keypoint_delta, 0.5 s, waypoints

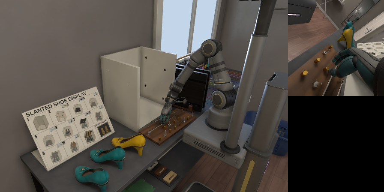R 141 697 1035, 0 100 0, -66 0 -75, 21, tips 13 22 104, 20 56 105, 5 56 105. Base. Camera 773, 1 45 89, 100 -2 0

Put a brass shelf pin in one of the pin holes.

R500538500503500505498501498t500500500i500501500m500500500 B500500500
